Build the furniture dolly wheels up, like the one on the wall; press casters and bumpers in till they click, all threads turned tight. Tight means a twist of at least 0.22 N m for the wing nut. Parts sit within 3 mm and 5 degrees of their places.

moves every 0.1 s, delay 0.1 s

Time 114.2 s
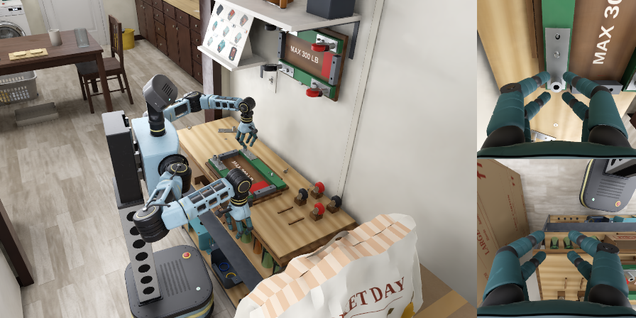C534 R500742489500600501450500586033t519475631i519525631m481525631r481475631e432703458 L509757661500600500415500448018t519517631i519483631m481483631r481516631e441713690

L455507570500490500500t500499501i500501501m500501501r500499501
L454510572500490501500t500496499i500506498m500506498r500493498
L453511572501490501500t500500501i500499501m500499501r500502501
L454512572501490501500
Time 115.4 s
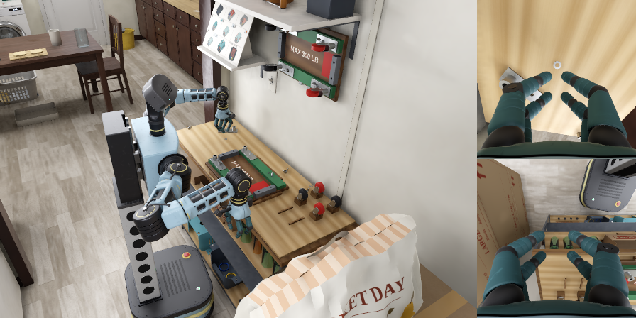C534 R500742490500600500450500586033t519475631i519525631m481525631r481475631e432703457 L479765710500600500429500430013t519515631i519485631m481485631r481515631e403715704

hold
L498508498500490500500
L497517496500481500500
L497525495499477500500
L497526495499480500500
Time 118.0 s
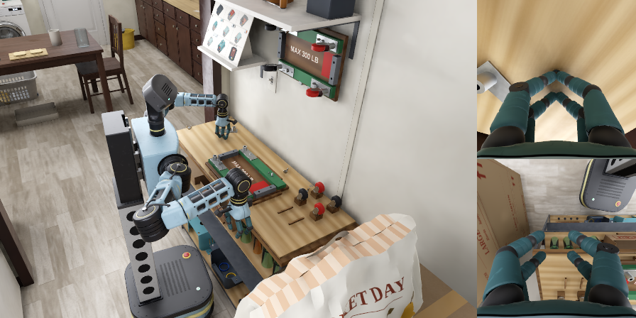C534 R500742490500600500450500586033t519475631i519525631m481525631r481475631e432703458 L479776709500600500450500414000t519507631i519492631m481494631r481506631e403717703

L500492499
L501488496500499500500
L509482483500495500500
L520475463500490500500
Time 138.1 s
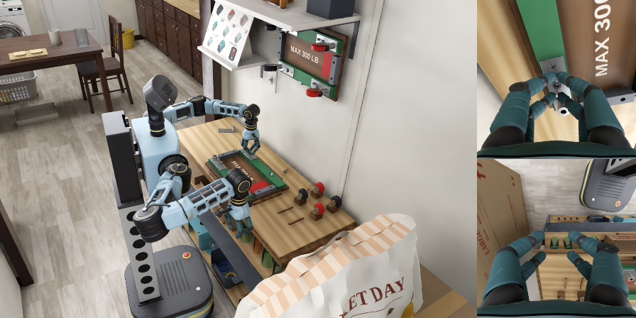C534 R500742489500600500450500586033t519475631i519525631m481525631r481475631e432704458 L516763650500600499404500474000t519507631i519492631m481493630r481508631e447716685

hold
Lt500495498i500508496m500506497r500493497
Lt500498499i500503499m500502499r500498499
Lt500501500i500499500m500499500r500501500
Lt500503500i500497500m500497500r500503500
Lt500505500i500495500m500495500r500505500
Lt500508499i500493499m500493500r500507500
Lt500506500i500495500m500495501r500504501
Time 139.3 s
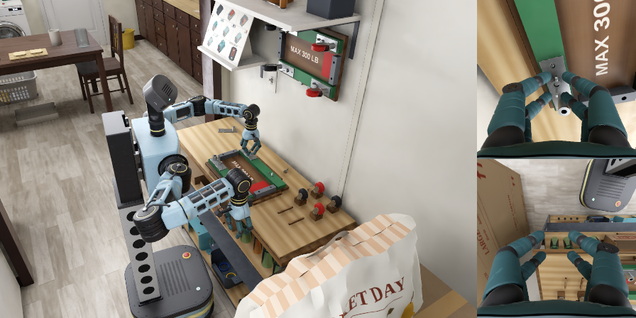C534 R500742490500600500450500586033t519475631i519525631m481525631r481475631e432704458 L516763650500600499403500474015t519515631i519485631m481485631r481515631e447716684

L498480503500499500500t500515500i500485500m500485500r500515500
L495482509500497500500
L489489528500487500500
L480495550500477500500t500503500r500505500
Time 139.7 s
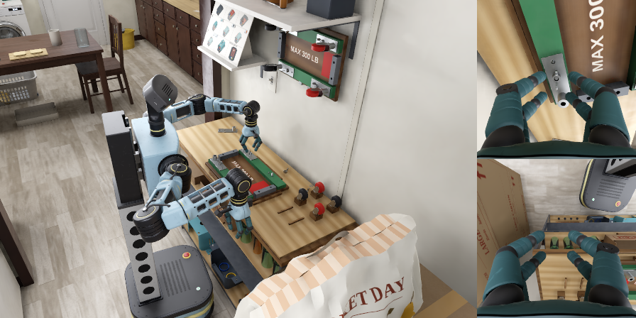C534 R500742489500600500450500586033t519475631i519525631m481525631r481475631e432704458 L516757651500600499404500473037t519527631i519474632m481474631r481525631e447714685

L474501568500469500500
L470505576500465500500
L469508579500464500500
L469509579501463501500
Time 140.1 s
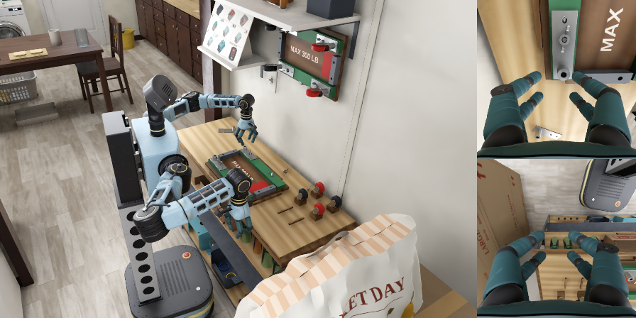C534 R500742490500600500450500586033t519475631i519525631m481525631r481475631e432704458 L509757669501600499415500447044t519530631i519470631m481470631r481530631e437714693

L469510579501463501500
L469511579501463501500
L469512579500463500500
L469511578500464500500
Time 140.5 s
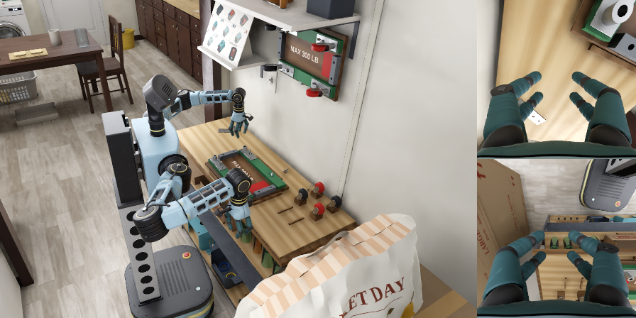C534 R500742490500600500450500586033t519475631i519525631m481525631r481475631e432704458 L500760695500600499444500417044t519530631i519470631m481470631r481530631e424715699

L470511575501465500500
L473511569501468500500
L478509556501474500500
L484506541501481500500
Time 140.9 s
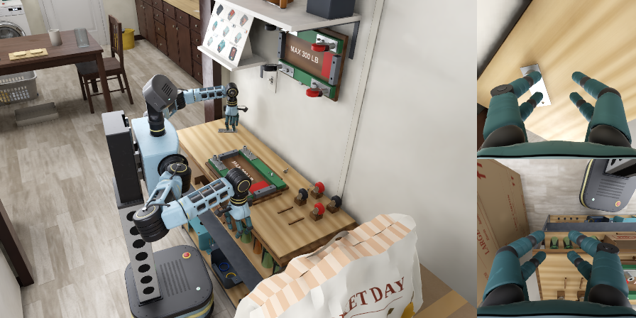C534 R500742490501600500450500586033t519475631i519525631m481525631r481475631e432704458 L491764719500600499480499402044t519530631i519470631m481470631r481530631e417716702

L490503524501489500500
hold
L498500503501498500500
hold
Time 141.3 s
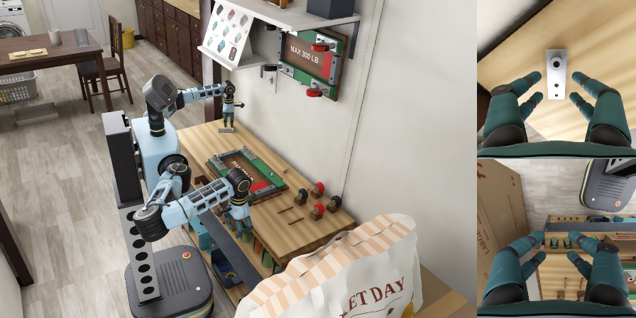C534 R500742490500600500450500586033t519475631i519525631m481525631r481475631e432704458 L487766730501600499497499400044t519530631i519470631m481470631r481530631e416716702

hold
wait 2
L500500499
L500500498
hold
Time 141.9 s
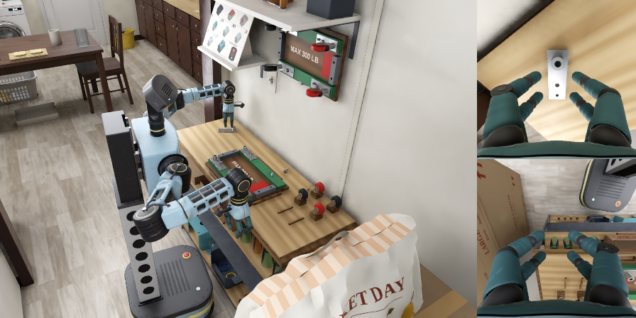C534 R500742490500600500450500586033t519475631i519525631m481525631r481475631e432704458 L487766730500600500498500400044t519530631i519470631m481470631r481530631e416716702

L500499499
L500499499
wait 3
L499515500
L499528500
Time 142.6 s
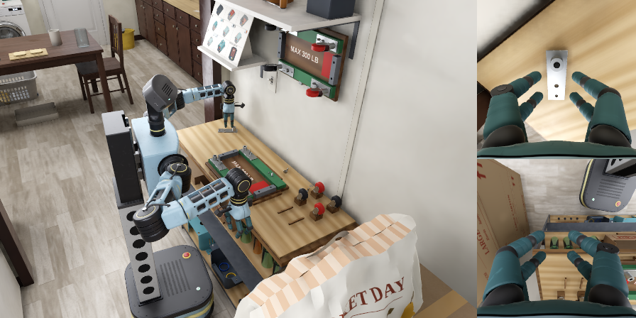C534 R500742490500600500450500586033t519475631i519525631m481525631r481475631e432704458 L487766730500600500498500400044t519530631i519470631m481470631r481530631e416716702

L499533500500500501500
L499526500t500494500i500507500m500506500r500494500
L499515499t500488500i500513500m500512500r500488500
Lt500488500m500512500r500488500
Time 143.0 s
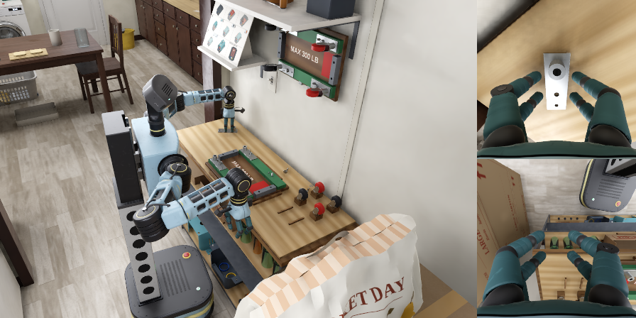C534 R500742490500600500450500586033t519475631i519525631m481525631r481475631e432704458 L487774730500600500498500400042t519529631i519471631m481471631r481529631e416719701

Lt500496499i500507498m500507498r500494498
L499502500t500493498i500512496m500511497r500489497
Lt500493498i500512496m500511497r500489497
L499501500t500492498i500512497m500512497r500489497
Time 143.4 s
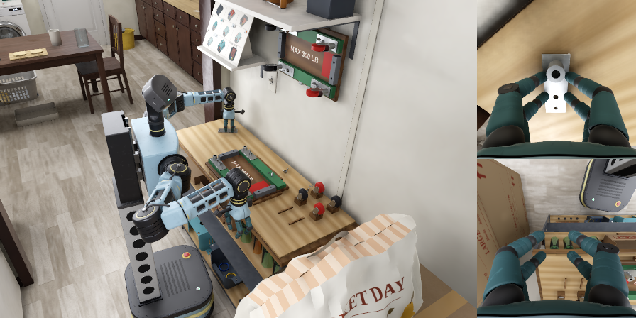C534 R500742489501600500450500586033t519475631i519525631m481525631r481475631e432704458 L487776730500600500498500400023t519519630i519481631m481481630r481519630e416719701

L499497500i500513496m500513496r500488497
L499491498500502500500t500492497i500514495m500514495r500487495
L499482487500506500500t500491497i500516495m500515495r500485495
L498473473500512499500t500490496i500517494m500517494r500484494
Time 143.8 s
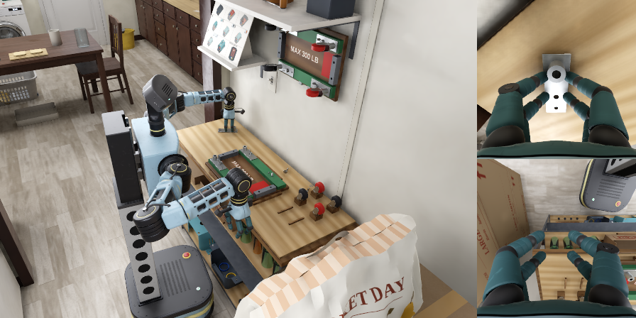C534 R500742490500600500450500586033t519475631i519525631m481525631r481475631e432704457 L487775730499600500497500400021t519519631i519481631m481481631r481519631e416719701

L497467454500520499500t500489496i500518493m500518493r500483493
L497464441500527500500t500488496i500519493m500519493r500482493e484489503
L497465433500531500500t500487495i500521491m500520491r500480492e490487503
L497468434499531501500i500522491m500522491r500479491e495490501
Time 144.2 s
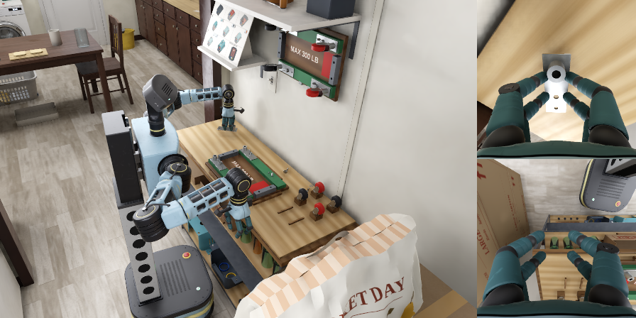C534 R500742490500600500450500586033t519475631i519525631m481525631r481475631e432704458 L487765716500600501475501403021t519518631i519481631m481481631r481519631e412716703

L497474443499526501500t500486494i500523490m500523490r500478490
L497480455499520501500t500485494i500524489m500524489r500477490
L498487472499513500500
hold
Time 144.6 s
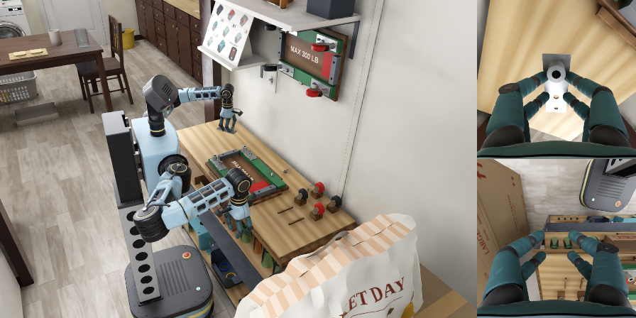C534 R500742490500600500450500586033t519475631i519525631m481525631r481475631e432704457 L486757698500600501449501414021t519518630i519481631m481481631r481519631e410714703

hold
hold
hold
B500499499
B501495492
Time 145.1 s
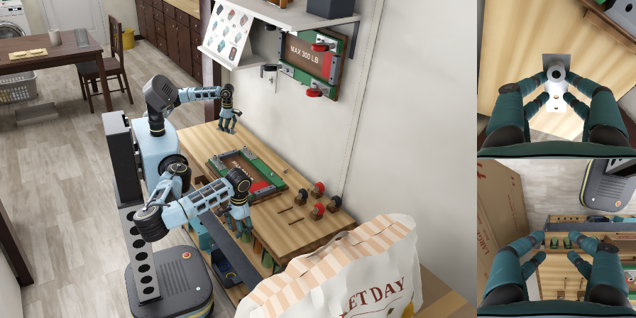C534 R500742490500600500450500586033t519475631i519525631m481525631r481475631e432704458 L486756696500600500446500416021t519518630i519481631m481481631r481519631e411713703

B502486479
B502475462
B502465448
B503458437
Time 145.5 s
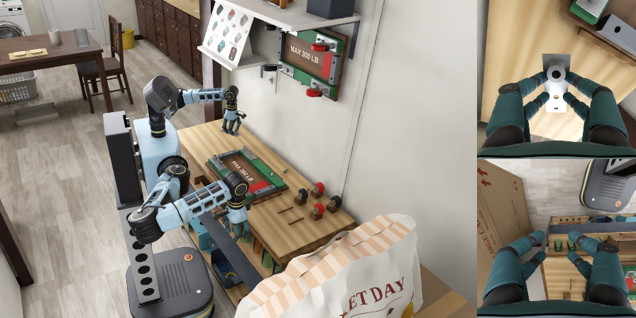C534 R497741481501600500454501589033t519475631i519525631m481525631r481475631e428704452 L494756688500600499441499419021t519518630i519481631m481481631r481519631e420714698

B503453429
B503450425
B502450424
B503452428
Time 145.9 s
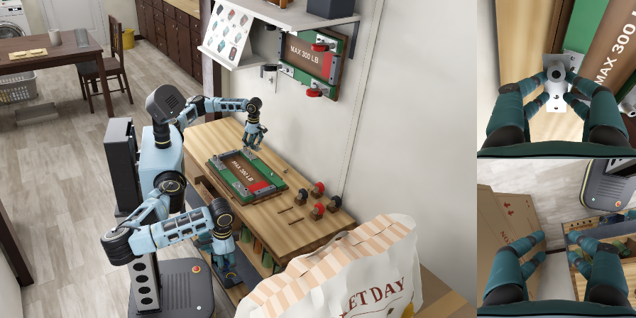C534 R485742447500600500473500596033t519475631i519525631m481525631r481475631e411704432 L522756650500600500427500432021t519518630i519481631m481481631r481519631e451713675

B502457435
B503464446
B502474460
B502484475
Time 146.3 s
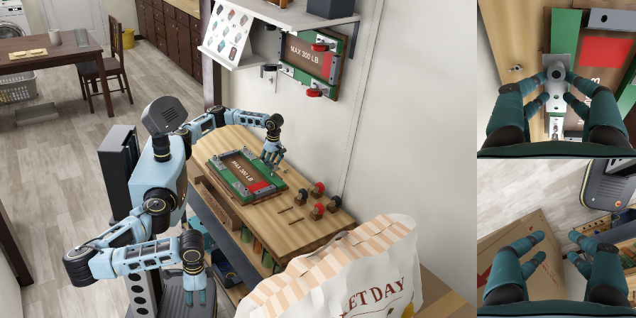C534 R467742417501600501491500600033t519475631i519525631m481525631r481475631e391704417 L541756609500600500415500447021t519518630i519481631m481481631r481519631e476713648

hold
hold
hold
hold
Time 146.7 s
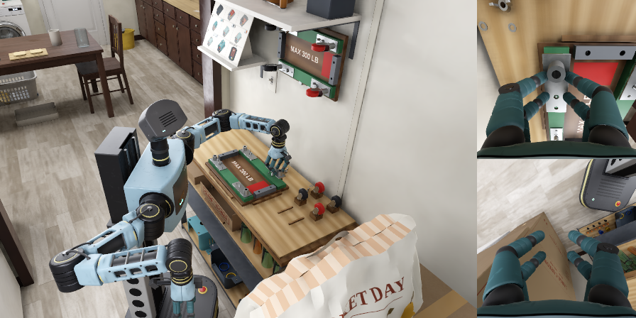C534 R461742411501600500495500600033t519475631i519525631m481525631r481475631e386704414 L545756601500600500413500451021t519518630i519481631m481481631r481519631e481714642

hold
hold
hold
hold
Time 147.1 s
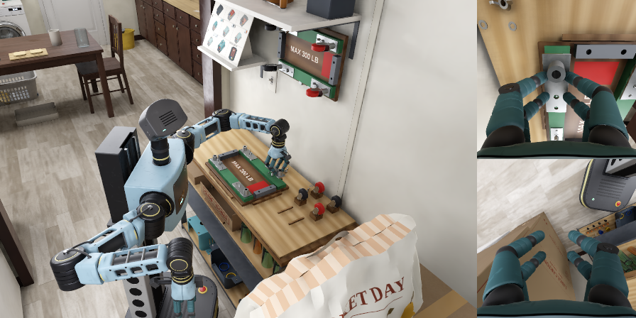C534 R462742411501600500495500600033t519475631i519525631m481525631r481475631e387704414 L545756601500600500413500451021t519518630i519481631m481481631r481519631e481713642

L498508502
L498515502
L497515502500499500500
hold
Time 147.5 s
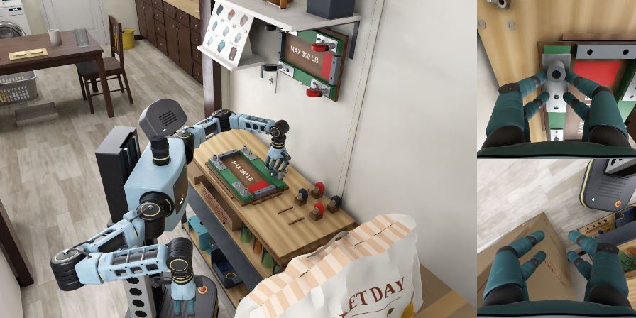C534 R462742412501600500495500600033t519475631i519525631m481525631r481475631e387704414 L544758601500600500413500451021t519518630i519481631m481481631r481519631e481714642

hold
hold
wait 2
L499499499501501499500
L499501499
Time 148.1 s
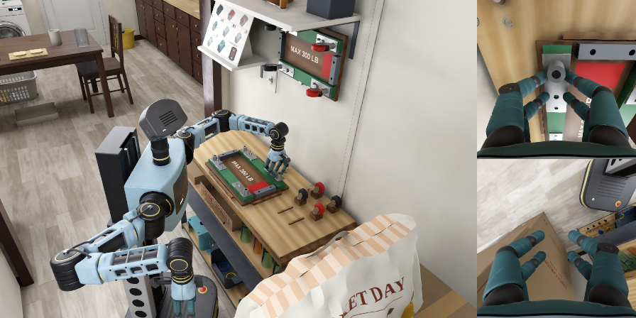C534 R462742412501600500495500600033t519475631i519525631m481525631r481475631e387704414 L544760601500600500413500450021t519518630i519481631m481481631r481519631e480715642

L499503499
L499505500
L500506500
L500506500
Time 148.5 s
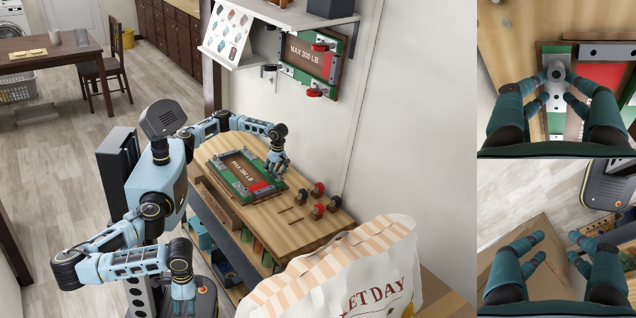C534 R462742412501600500495500600033t519475631i519525631m481525631r481475631e387704414 L544761601500600501413501451021t519518630i519481631m481481631r481519631e480715642

L499506500
L499506500
L499507500
L499507500
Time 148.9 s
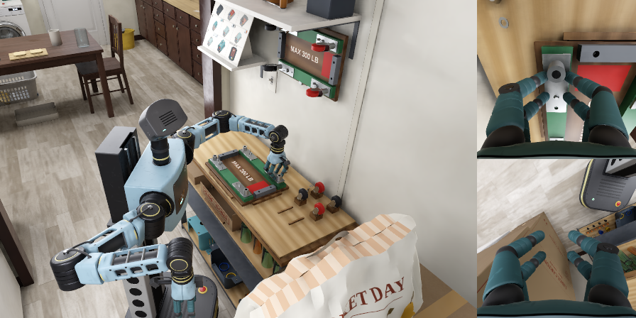C534 R462742412501600500495500600033t519475631i519525631m481525631r481475631e387704414 L544764601501600501413501451021t519518630i519481631m481481631r481519631e480716642

L499507500
L499505500
hold
hold
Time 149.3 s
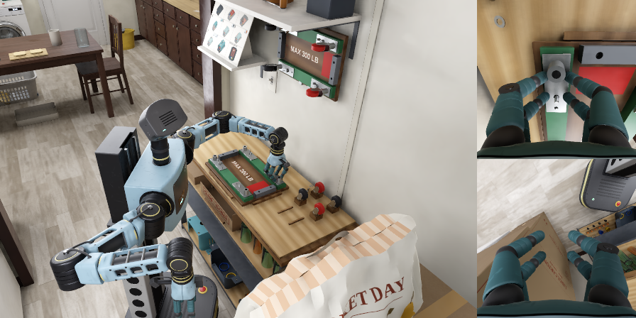C534 R462742412501600500495500600033t519475631i519525631m481525631r481475631e387704414 L544766601500600501413501451021t519518630i519481631m481481631r481519631e480716642

hold
Lt500487495i500522491m500521491r500479491
Lt500496498i500509496m500509496r500492496
Lt500508500i500494499m500494499r500506500
L499500501t500512501i500489500m500489500r500511501
Lt500513501i500487501m500487501r500513501
Lt500508501i500492501m500492501
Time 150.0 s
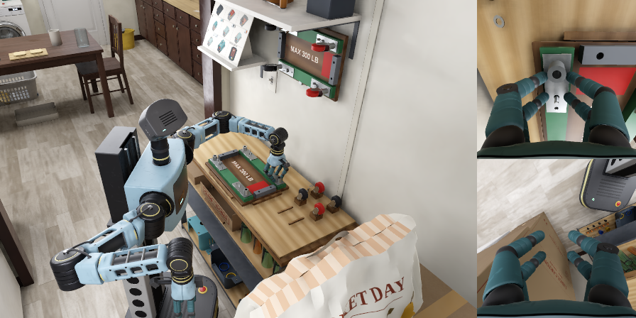C534 R462742412501600500495500600033t519475631i519525631m481525631r481475631e387704414 L544766601500600501413501451030t519524630i519478630m481478630r481522630e480716642

L499500500t500502500r500504500
Lt500499500
L499495500
L499486500
